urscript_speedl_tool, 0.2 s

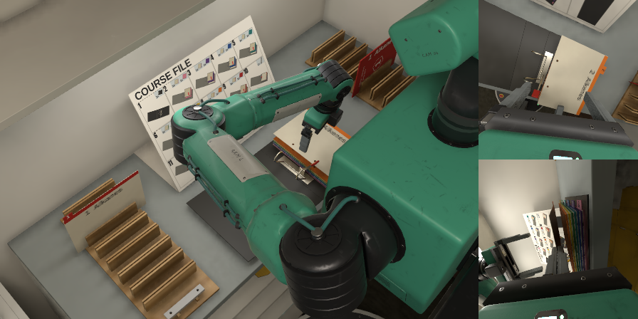R 286 1183 898, -76 2 65, 0 100 -2, 0. L 196 1095 927, -6 99 12, 58 -6 81, 110. Base. Camera 2086, 0 79 61, 100 0 0

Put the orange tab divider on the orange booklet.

speedl(in_tool([-0.003, 0.010, -0.002, -0.29, 0.00, 0.03]), a=5) # right
rq_move(255) # right
speedl(in_tool([0.000, 0.000, 0.000, 0.00, 0.00, 0.00]), a=5) # left
rq_move(0) # left
set_base([0.000, 0.000, 0.00])
